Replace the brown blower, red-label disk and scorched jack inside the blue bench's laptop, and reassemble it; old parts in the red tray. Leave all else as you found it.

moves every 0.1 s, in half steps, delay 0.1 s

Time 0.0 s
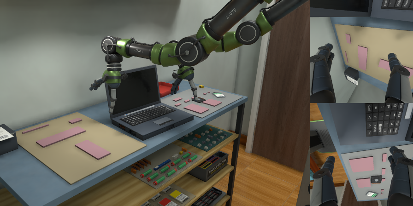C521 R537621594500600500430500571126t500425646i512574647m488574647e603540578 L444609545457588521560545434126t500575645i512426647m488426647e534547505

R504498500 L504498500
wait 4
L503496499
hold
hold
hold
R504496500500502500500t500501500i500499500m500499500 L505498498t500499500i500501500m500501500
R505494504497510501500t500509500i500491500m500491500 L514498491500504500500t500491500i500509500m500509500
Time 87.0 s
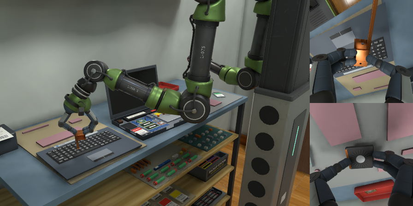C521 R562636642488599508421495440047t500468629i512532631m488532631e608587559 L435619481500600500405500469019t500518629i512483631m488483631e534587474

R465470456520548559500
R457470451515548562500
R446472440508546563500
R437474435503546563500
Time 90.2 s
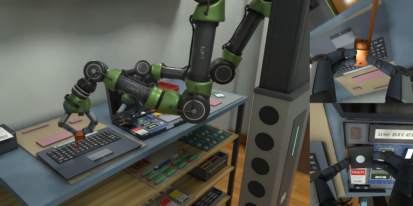C521 R471638556495600507566499575047t500468629i512532631m488532631e572579559 L434620481500600500405500469019t500518629i512483631m488483631e534587474

R501506496492510493500
R503506499
R502504501
R502504501
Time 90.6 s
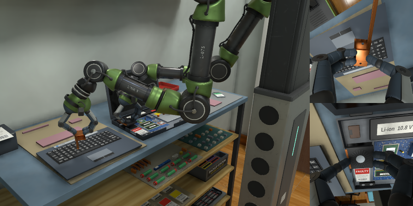C521 R471640555501600500572500569047t500468629i512532631m488532631e569577560 L434620481500600500405500469019t500518629i512483631m488483631e534587474

hold
hold
Rt500509497
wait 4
R504498501
hold
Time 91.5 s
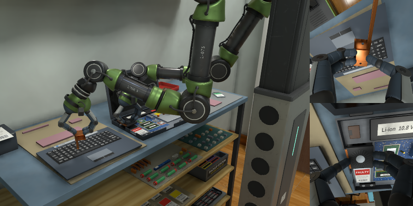C521 R471641555501600500572499569047t500468629i512532631m488532631e569577560 L434620481500600500405500469019t500518629i512483631m488483631e534587474

hold
R503502499493500502500
R503508497489500502500
R503514497487500501500
R504516500489500500500
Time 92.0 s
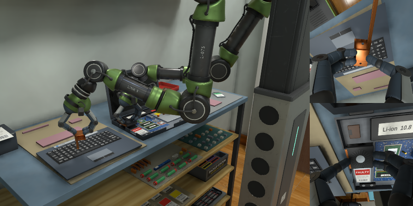C521 R471642555501600496572502569047t500468629i512532631m488532631e569577560 L434620481500600500405500469019t500518629i512483631m488483631e534587474

R502514501492498499500
R502510501496498500500
R502504501
R503502503
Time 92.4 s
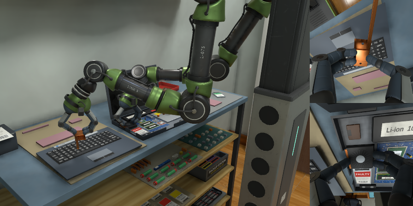C521 R471644555501600491572505570047t500468629i512532631m488532631e568577561 L434620481500600500405500469019t500518629i512483631m488483631e534587474

R504500506
R503500508
R504500506504500500500
R504500501508500501500
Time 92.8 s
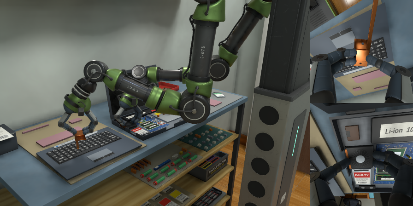C521 R471644556501600491572506570047t500468629i512531631m488531631e568577562 L434620481500600500405500469019t500518629i512483631m488483631e534587474

R502502501511500500500
R503502499511500500500
Li500505498m500506497
hold
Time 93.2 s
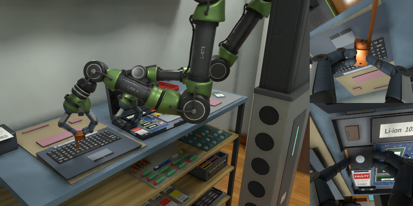C521 R471645556501600497572501570047t500467630i512531631m488531631e568577561 L434620481500600500405500469019t500518629i512483631m488483631e534587474

R503500499502500501500
hold
hold
hold
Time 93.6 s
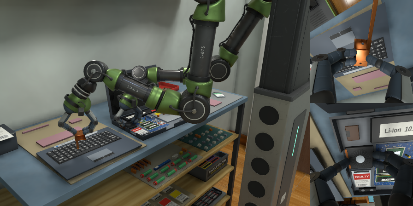C521 R471645555501600498572501570047t500468629i512531631m488531631e569577560 L434620481500600500405500469019t500518629i512483631m488483631e534587474

Rt500505499i500496499m500496499
Rt500500499i500499500m500499500
Rt500498502i500502501m500502501
Rt500497504i500503503m500503503
Rt500495506i500505505m500505505
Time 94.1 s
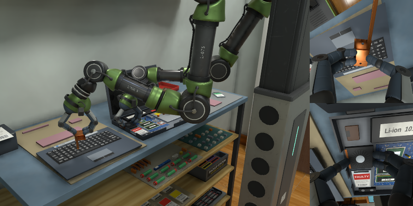C521 R471645555501600498572501570048t500467630i512532631m488532631e569577560 L434620481500600500405500469019t500518629i512483631m488483631e534587474

hold
Rt500497503
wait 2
R504502501
R504500501t500498501
R504496501
R502492501t500498501
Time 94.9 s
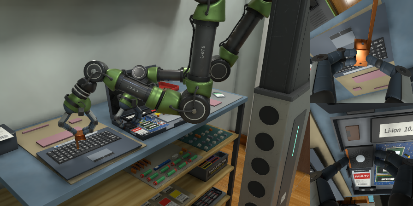C521 R471644555500600498572501570056t500463635i512537636m488536636e569577560 L435620481500600500405500469019t500518629i512483631m488483631e534587474

R502484501
R510474491t500502500i500498500m500498500
R525462475t500506498i500496499m500496499
R543460455502502501500t500507498i500495499m500495499
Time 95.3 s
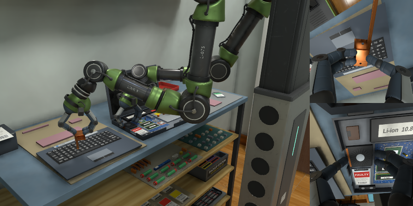C521 R471642555501600498572501570058t500462636i512536636m488536636e569577560 L434620481500600500405500469019t500518629i512483631m488483631e534587474

R561462438t500501500i500499500m500500499
R565474433502502501500t500502499i500498499m500498499
R557490441t500498500i500501500m500501500
R539500460502500501500t500503498i500498499m500498499
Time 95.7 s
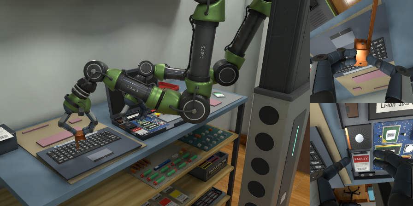C521 R479636546500600499572501569050t500466635i512533635m488533635e578581557 L435620481500600500405500469019t500518629i512483631m488483631e534587474

R521504478t500507497i500496498m500495498
Rt500508497i500494498m500494498
Rt500495500i500503500m500503500
Rt500494498i500503498m500503498
